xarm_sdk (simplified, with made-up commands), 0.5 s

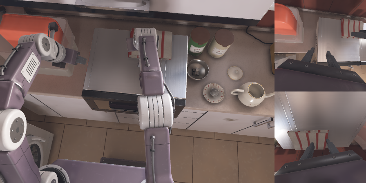R 656 -64 1264, 41 11 -91, -27 96 0, 50. L 540 173 1324, 33 -14 -93, -19 -98 8, 50. Camera 158 -109 2122, 32 4 -95, 10 -99 0
right.set_servo_cartesian([656.2, -63.8, 1264.2, -179.8, 25.1, -164.2])
right.set_gripper_position(387)
left.set_servo_cartesian([539.5, 172.6, 1323.6, 175.1, -20.5, -9.4])
left.set_gripper_position(387)

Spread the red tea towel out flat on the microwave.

right.set_servo_cartesian([661.2, -62.0, 1263.1, -180.1, 26.0, -164.3])
right.set_gripper_position(364)
left.set_servo_cartesian([540.4, 174.2, 1323.1, 175.1, -21.2, -9.4])
left.set_gripper_position(364)
